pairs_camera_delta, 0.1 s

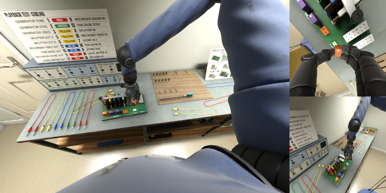R -79 40 711, 1 61 79, 46 -70 54, 14, tips 0 -18 176, 15 19 178, -15 18 178. Base. Head -7 52. Camera 713, 0 -62 -79

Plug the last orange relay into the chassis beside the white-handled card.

position x=-20 y=+5 z=-4 rotation rx=-0.1 ry=-10.2 rz=-13.0 grip=-14 thumb thumb_x=+0 thumb_y=+34 thumb_z=-18 index index_x=+0 index_y=-29 index_z=-14 middle middle_x=+0 middle_y=-30 middle_z=-14 | base forward=+0 left=+0 turn_left=+0.0
